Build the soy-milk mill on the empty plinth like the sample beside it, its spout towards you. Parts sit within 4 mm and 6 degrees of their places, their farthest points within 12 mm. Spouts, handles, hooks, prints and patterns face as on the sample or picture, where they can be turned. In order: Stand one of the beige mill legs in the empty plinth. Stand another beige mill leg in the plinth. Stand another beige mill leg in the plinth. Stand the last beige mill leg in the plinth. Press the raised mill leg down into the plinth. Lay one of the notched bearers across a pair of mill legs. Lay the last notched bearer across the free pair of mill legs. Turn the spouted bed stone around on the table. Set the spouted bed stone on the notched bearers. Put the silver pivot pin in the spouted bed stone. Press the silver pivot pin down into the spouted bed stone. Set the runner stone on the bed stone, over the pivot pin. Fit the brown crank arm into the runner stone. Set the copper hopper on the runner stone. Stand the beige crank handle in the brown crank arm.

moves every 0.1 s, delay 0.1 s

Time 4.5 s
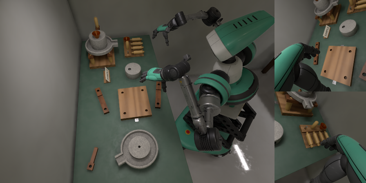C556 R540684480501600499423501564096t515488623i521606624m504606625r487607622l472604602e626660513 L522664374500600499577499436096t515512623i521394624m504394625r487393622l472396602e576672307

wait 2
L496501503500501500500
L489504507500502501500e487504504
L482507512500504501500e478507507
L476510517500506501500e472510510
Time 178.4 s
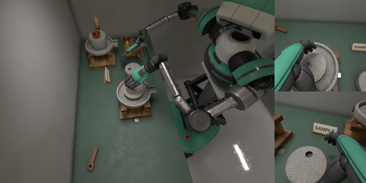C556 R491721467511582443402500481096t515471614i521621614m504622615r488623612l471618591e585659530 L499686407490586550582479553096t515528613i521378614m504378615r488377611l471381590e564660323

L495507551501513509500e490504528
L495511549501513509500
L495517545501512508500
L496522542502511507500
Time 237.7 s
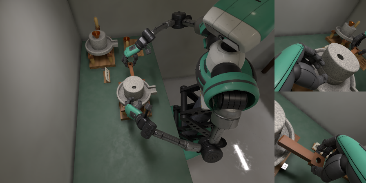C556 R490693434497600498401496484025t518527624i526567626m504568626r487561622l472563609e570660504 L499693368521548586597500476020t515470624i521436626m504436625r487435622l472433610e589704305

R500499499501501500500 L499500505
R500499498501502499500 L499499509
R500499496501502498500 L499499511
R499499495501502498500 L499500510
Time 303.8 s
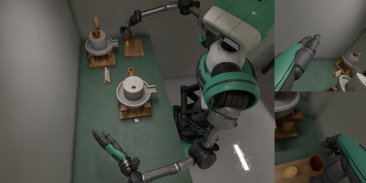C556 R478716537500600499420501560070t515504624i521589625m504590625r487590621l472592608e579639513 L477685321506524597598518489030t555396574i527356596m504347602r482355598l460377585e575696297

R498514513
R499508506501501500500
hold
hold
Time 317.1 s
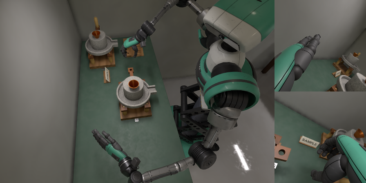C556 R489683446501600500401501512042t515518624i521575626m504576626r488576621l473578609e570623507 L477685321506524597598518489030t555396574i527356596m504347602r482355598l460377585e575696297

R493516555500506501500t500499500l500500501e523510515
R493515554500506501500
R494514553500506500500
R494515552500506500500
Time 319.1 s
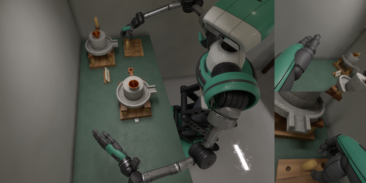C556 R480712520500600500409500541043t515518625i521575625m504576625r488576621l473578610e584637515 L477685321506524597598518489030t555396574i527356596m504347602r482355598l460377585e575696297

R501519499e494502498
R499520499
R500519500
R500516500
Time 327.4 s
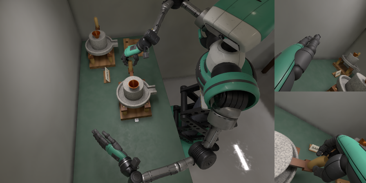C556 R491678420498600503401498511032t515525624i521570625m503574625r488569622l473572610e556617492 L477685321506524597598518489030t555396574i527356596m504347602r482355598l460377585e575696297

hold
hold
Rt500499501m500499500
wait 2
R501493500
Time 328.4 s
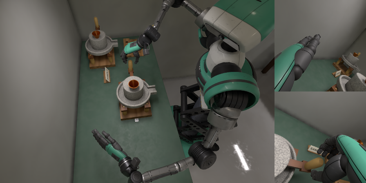C556 R491671420498600503401498511042t515518625i521575625m504575625r487575622l472578609e557615492 L477685321506524597598518489030t555396574i527356596m504347602r482355598l460377585e575696297

R504469522
R505472532
R506473538
R507475542500500499500
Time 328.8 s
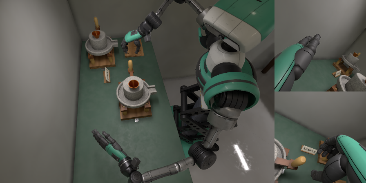C556 R493659430498600503401498511042t515518625i521575625m504575625r487575622l472578609e563612498 L477685321506524597598518489030t555396574i527356596m504347602r482355598l460377585e575696297

R507476544e531502523
R507477547
R507476549
R508477550
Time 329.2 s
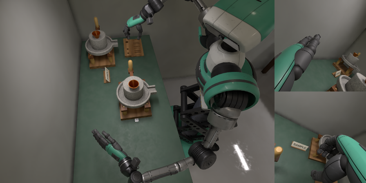C556 R496649448499600503401498511042t515518625i521575625m504575625r487575622l472578609e576613507 L477685321506524597598518489030t555396574i527356596m504347602r482355598l460377585e575696297

R508479550
R508481550
R507483548e526508511
R507488545
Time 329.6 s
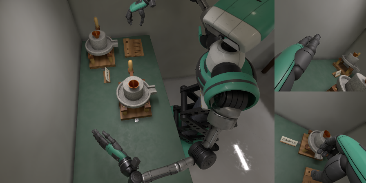C556 R499640471498600503401498511042t515518625i521575625m504575625r487575622l472578609e590619515 L477685321506524597598518489030t555396574i527356596m504347602r482355598l460377585e575696297

R506494541
R504502529
R502507516
R501506506i500500501
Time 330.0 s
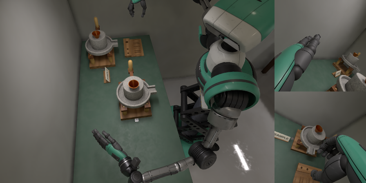C556 R501639483499600503401498511042t515518625i521575625m504575625r487575622l472578609e596622517 L477685321506524597598518489030t555396574i527356596m504347602r482355598l460377585e575696297

hold
hold
R500500499
hold
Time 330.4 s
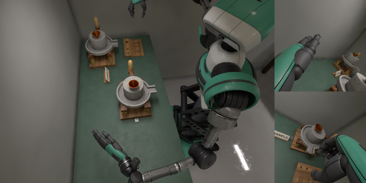C556 R501640484499600503401498511042t515518625i521575626m504575625r487575622l472578609e597623517 L477685321506524597598518489030t555396574i527356596m504347602r482355598l460377585e575696297

hold
hold
hold
hold
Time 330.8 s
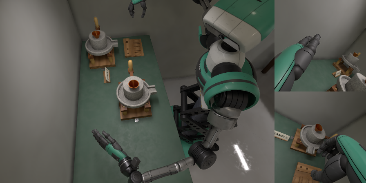C556 R501640484499600503401498511042t515518625i521575626m504575625r488575622l472578609e597623517 L477685321506524597598518489030t555396574i527356596m504347602r482355598l460377585e575696297

hold
hold
hold
hold
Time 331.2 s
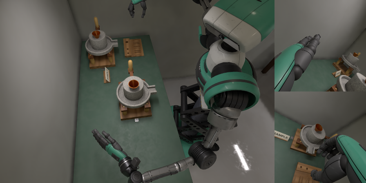C556 R501640484499600503401498511042t515518625i521575626m504575625r487575622l472578609e597623517 L477685321506524597598518489030t555396574i527356596m504347602r482355598l460377585e575696297

done
